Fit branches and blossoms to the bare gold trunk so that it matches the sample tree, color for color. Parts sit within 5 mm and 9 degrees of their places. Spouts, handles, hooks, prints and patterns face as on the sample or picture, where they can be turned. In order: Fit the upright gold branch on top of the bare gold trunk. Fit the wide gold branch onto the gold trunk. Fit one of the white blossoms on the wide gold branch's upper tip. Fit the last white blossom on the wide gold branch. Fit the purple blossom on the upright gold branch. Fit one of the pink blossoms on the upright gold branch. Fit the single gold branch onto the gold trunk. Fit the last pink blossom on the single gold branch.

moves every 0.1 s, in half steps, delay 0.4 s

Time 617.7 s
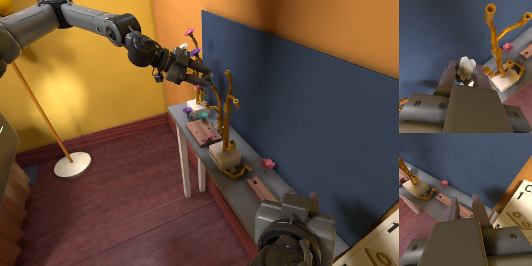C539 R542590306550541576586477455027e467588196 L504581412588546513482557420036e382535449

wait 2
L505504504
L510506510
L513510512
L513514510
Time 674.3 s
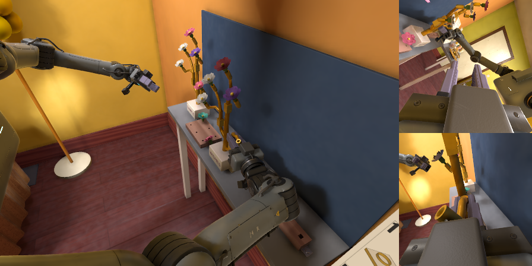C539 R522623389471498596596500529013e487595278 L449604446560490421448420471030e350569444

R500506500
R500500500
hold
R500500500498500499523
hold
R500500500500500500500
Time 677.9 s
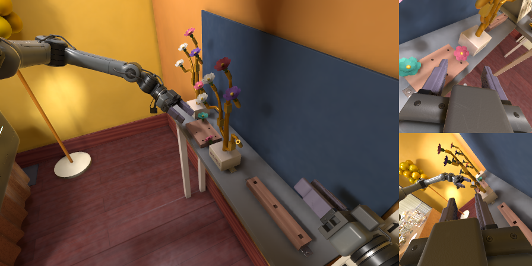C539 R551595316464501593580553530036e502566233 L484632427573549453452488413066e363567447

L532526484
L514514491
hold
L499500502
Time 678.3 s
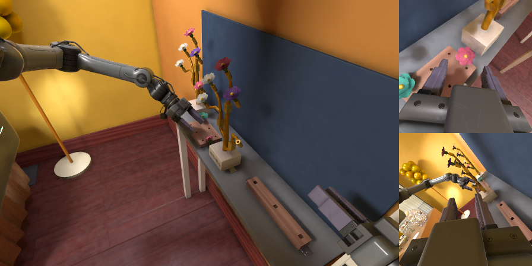C539 R553592311464501593580552530036e503563232 L494641422571558459448503414066e374573445

hold
hold
hold
L508506496498500499500
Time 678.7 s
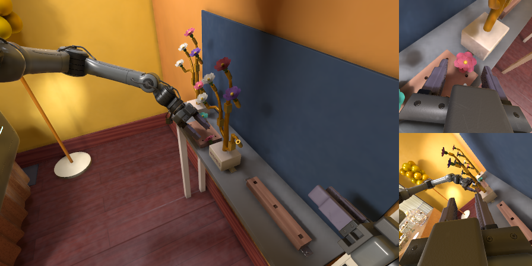C539 R553592311464501593580552530036e503562232 L499645419570559460448503414066e379576443

L516514492496500495500
L524520485
L528522483498498499497e530512490
L525518486
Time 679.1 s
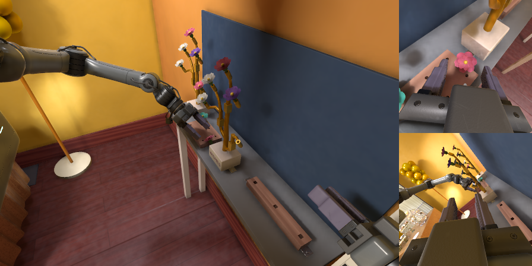C539 R553592311464501593579552530036e503563232 L499645419571558460449503414066e380576443

L519512492
hold
L501502498500500500497
hold
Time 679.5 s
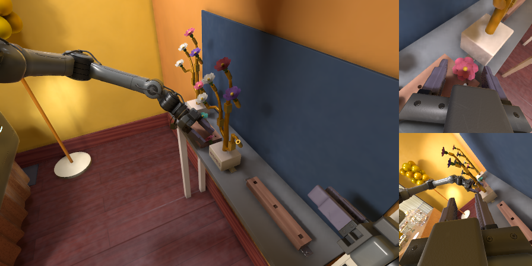C539 R553592311464501593580552530036e503562232 L504649416572556459449503414066e384579441

L500500500500500500497
hold
L500500500500500500497
hold
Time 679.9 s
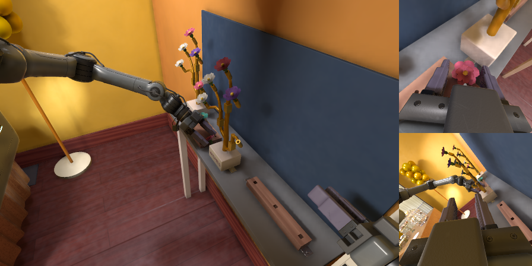C539 R553592311464501593579553530036e503562232 L506650415572556459449503414060e386580440

L500500500500500500497
hold
L500500500500500500497
hold
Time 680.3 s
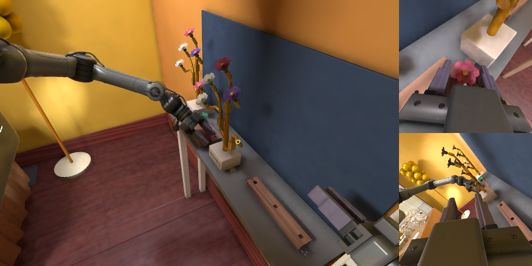C539 R553592311464501593580552530036e503562232 L506650415572556459449503414054e386580440

L500500500500500500497
hold
L500498500500500500497
L500484500
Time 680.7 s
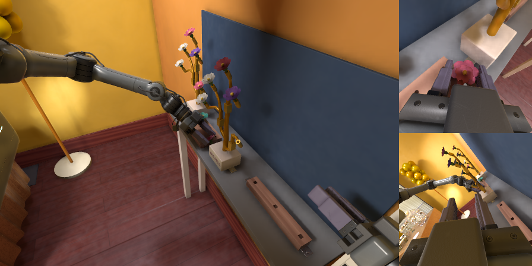C539 R553592311464501593580552530036e503562232 L506650415572556459449503414048e386580440

L498468503500500500497
L480460510
L458456513500500500497
L439458494502502504497
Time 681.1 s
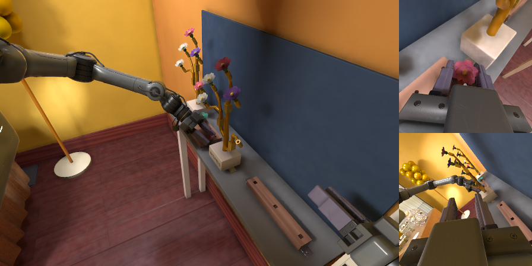C539 R553592311464501593580552530036e503562232 L506650415572556459449503414044e386580440

L431464468506504509497
L450476437512508514497
L478484413520510517497
L502486407524510518497
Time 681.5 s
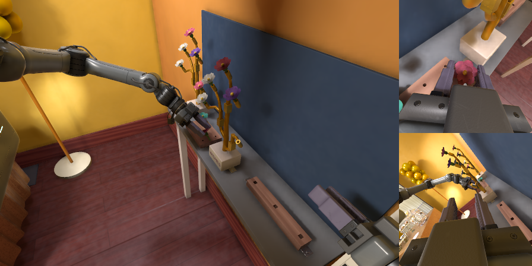C539 R553592311464501593580552530036e503562232 L500641417572557460449503414041e380576443

L516482412528510516497e574496495
L523476422532510511497e587492490
L529470432535508506497
L534464438535508504497
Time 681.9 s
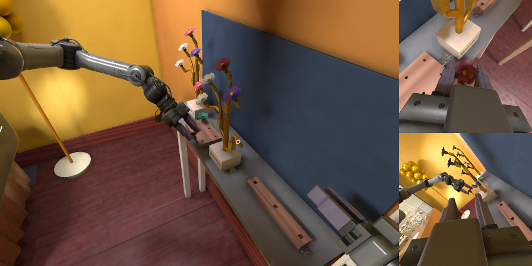C539 R553592311464501593579552530036e503562232 L490635402563569463444507417039e374571446

L539460442534508501500
L543454450534506495497
L545448454534506491500
L547442458534506488497
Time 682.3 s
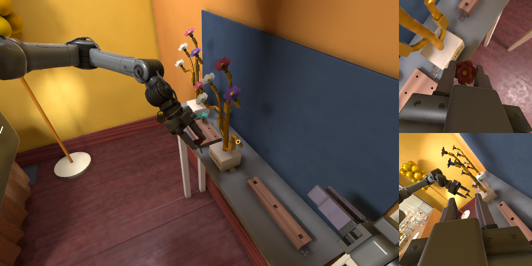C539 R553592311464501593579552530036e503563232 L496629384556581480437526427038e398569442

L552434461531504486500e583456452
L552432467525504486500
L553436472521504488497e560450460
L545454484513502492500e542446467
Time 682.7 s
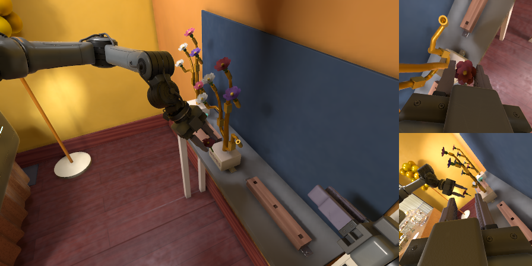C539 R553592311464501593579552530036e503563232 L505619374560580497436545438037e414565435

L533474492505500496500e524462478
L517490498
L506498499500500500497
hold
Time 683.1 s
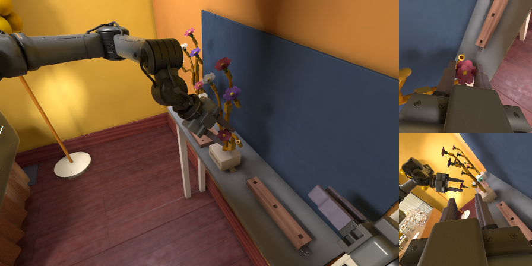C539 R553592311464501593579552530036e503562232 L516604367568573509440562449037e429555425

hold
L503506500498500499500
L506512502497500498500
L506514505
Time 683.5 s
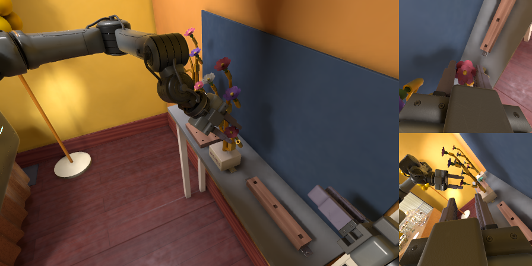C539 R553592311464501593580552530036e503563232 L520602366568573510440563450036e433550422

L508512503
L508510499
L508510496
L510512497
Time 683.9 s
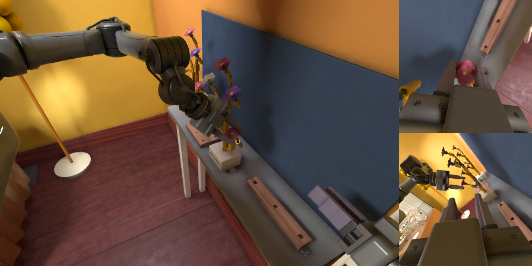C539 R553592311464501593580552530036e503563232 L521604366569572509441563449036e432551422

L511516498
L513520500
L512524504499500502500
L508518503499500502497
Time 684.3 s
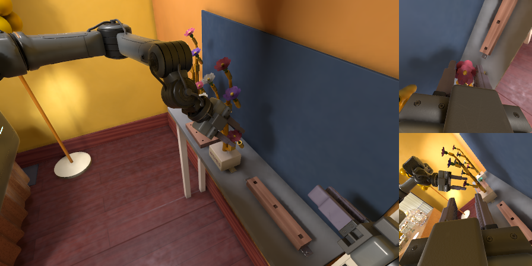C539 R553592311464501593580552530036e503563232 L522606366569572509441563449036e433553422

hold
hold
L500510503499500502497
hold
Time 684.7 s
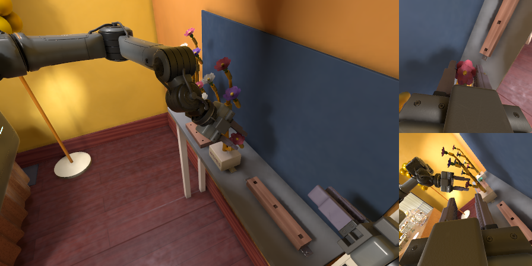C539 R553592311464501593580552530036e503563232 L525609366569572509441563449036e433554421

hold
hold
L495504506
L490500510500500503529
L490500510
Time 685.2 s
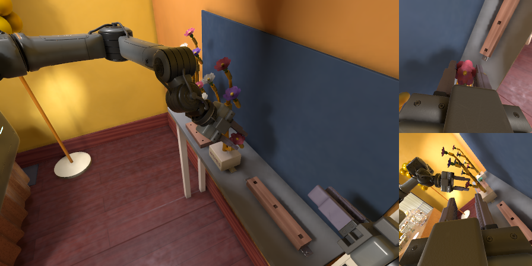C539 R553592311464501593580552530036e503563232 L525609366569572508441563449036e433555421

hold
hold
hold
hold
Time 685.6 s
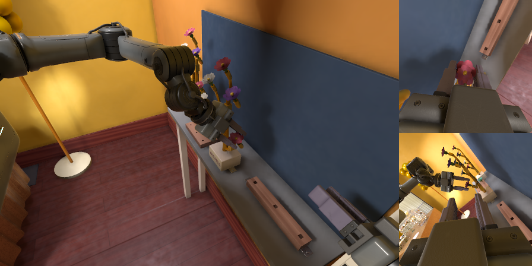C539 R553592311464501593580552530036e503563232 L524608367569572508441562449036e432554422

hold
hold
L490488497
L477476498
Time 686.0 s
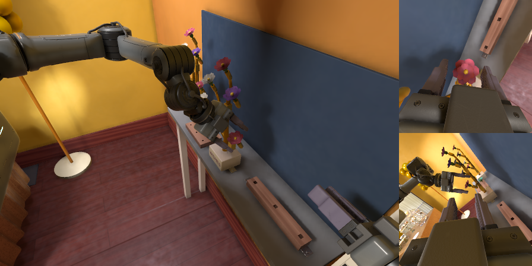C539 R553592311464501593580552530036e503563232 L523609368568572508441562449065e432554422

L459466502
L443460510501502498500e476456529
L434462525502506491500e447452550
L428468543502512487500e413480572
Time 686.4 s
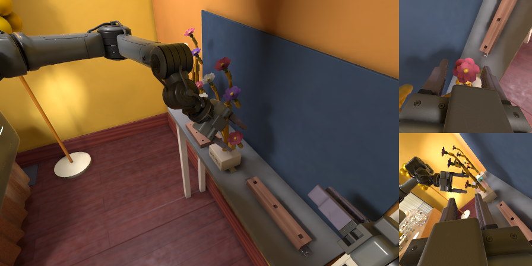C539 R553592311464501593580552530036e503563232 L522607367568572508441562449065e432554422

L426472555499516484500e377508580
L431474558493516482500e351518575
L439474562482512484500e335518563
L448470563474508488500
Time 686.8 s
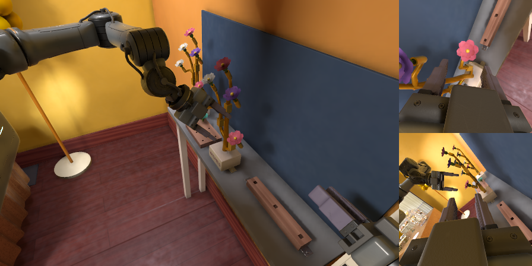C539 R553592311464501593580552530036e503563232 L509598371572569507442565451065e425547430

L458464566469504492500
L470464570468498496500
L481460576470492500500
L496456579473486502500
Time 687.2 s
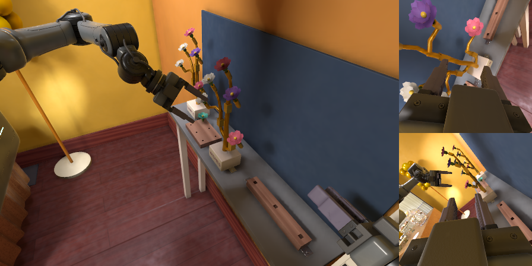C539 R553593311464501593580553530036e503563232 L494592385580560493445567451065e394549446

L514456575475484504500
L528462563478486503500
L532476541485490504500
L530492520490492503500
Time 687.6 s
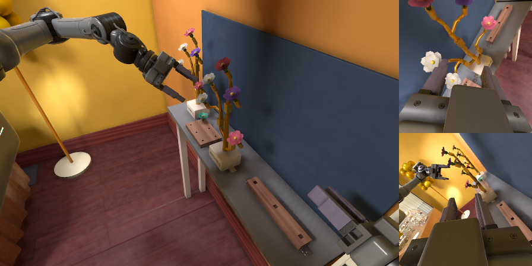C539 R553592311464501593580552530036e503563232 L489584401581556483448555435065e368548450

L518498509
hold
hold
hold
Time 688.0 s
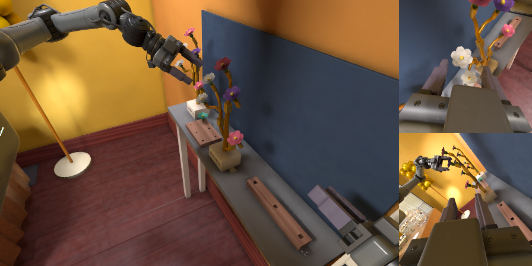C539 R553592311464501593580552530036e503563232 L494577413581556482453543423065e367547450

L512508497e509496502
L524516495498500499500
L530520493
L533526492500500500497
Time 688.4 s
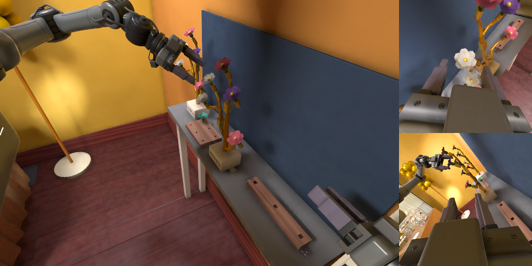C539 R553592311464501593579553530036e503563232 L496577414581556483454542422065e369547450

L529520494
L521514496
L510508497
L503502500500500500497
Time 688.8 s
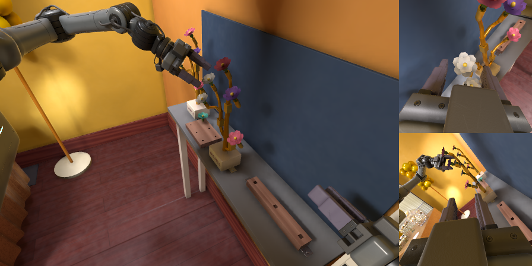C539 R553592311464501593580552530036e503563232 L501580412582555482455542421065e373547450

L499498502500500500497
L500498500
L500500500500500500497
hold
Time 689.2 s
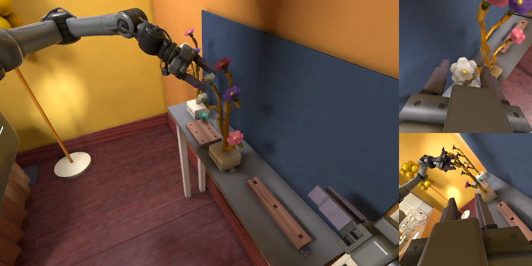C539 R553592311464501593580552530036e503563232 L505583411582555482455542421061e378549450

L500500500500500500497
hold
L500500500500500500497
hold
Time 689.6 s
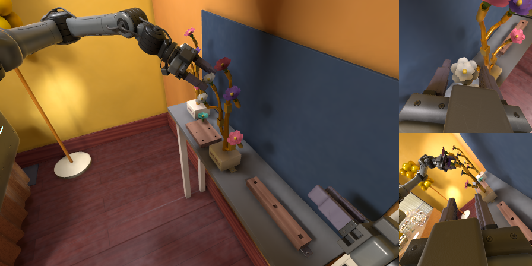C539 R553592311464501593580552530036e503563232 L505583411582555482455542422056e378549450

L500500500500500500497
hold
L500500500500500500497
L500500500497494498500
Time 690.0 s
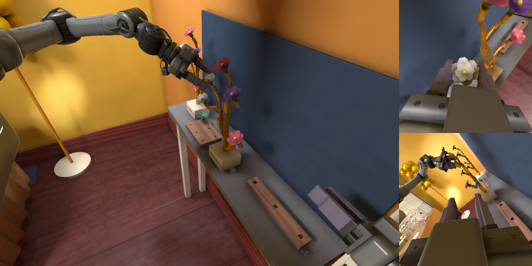C539 R553592311464501593580552530036e503563232 L505583411582555482455542422050e378549450

L502502501494490498497
L502502501492488497500
L502504501492486497497
L502506501494486498497
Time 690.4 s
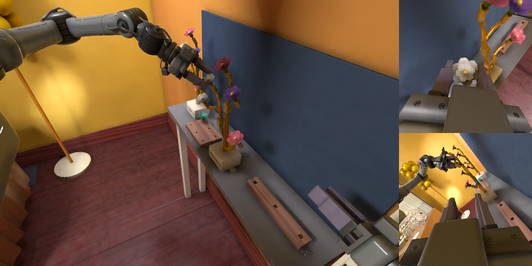C539 R553592311464501593580552530036e503563232 L505583411582555483455542421045e378549450

L502506501494488498497
L501506498496494499497
L500506497497498500497
L500506497499500502497
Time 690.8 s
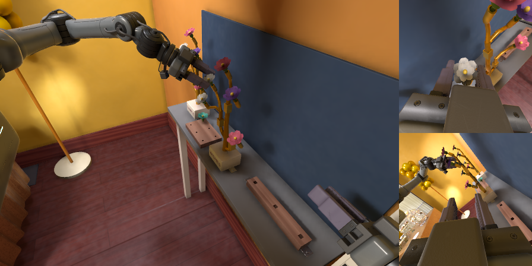C539 R553592311464501593580552530036e503563232 L505583412585552488465539415042e377550450

L500506497499500502497
L500504497499502502497
L501504496500502503497
L502502494502502501526
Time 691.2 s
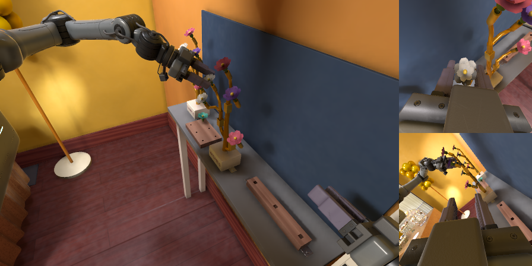C539 R553592311464501593580552530036e503563232 L505583412586550491469537412039e377551450

L501502496502502501500
L500502497
hold
hold
hold
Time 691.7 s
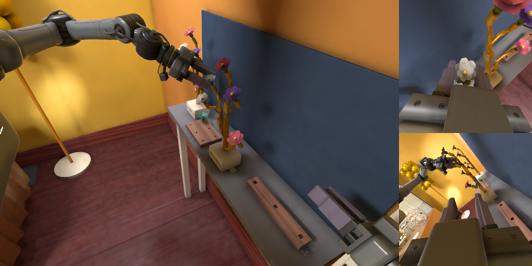C539 R553592311464501593580552530036e503563232 L506583412586551491468537413038e377551449

hold
hold
L489494502
L473484502
L458474503
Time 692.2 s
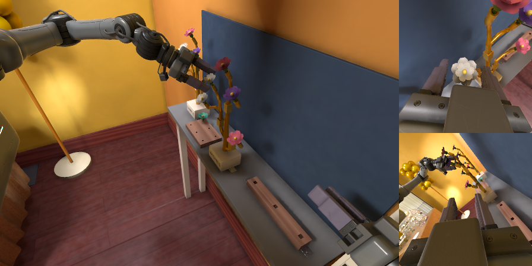C539 R553592311464501593580552530036e503563232 L506583411585551490468537413065e378551449

L445466506
L432460507
L427458508
L431458506
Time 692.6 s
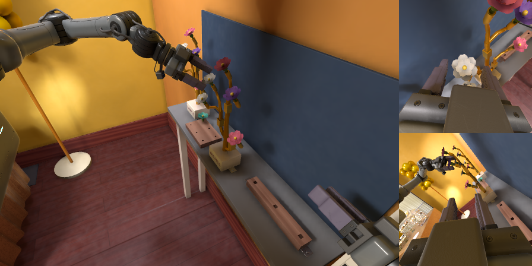C539 R553592311464501593580552530036e503563232 L501581412585551490468537413065e375550450

L439462504
L455474504
L470482503
L486490502
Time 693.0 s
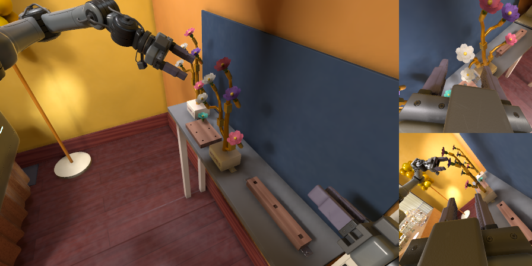C539 R553592311464501593580552530036e503563232 L486572414585551490468538413065e361546450

hold
hold
hold
hold
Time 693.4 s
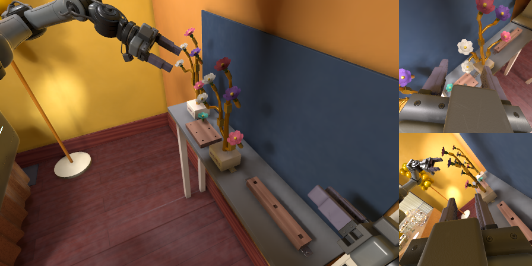C539 R553592311464501593580552530036e503563232 L477566414585551490468537413065e350543448

hold
hold
hold
hold
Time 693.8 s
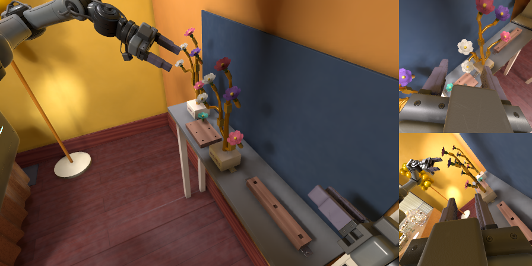C539 R553592311464501593580552530036e503563232 L477566414585551490468537413065e349543447

hold
hold
hold
hold
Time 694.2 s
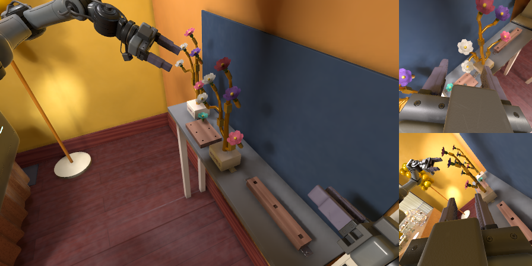C539 R553592311464501593580552530036e503563232 L477566414585551490468537413065e349543448

done
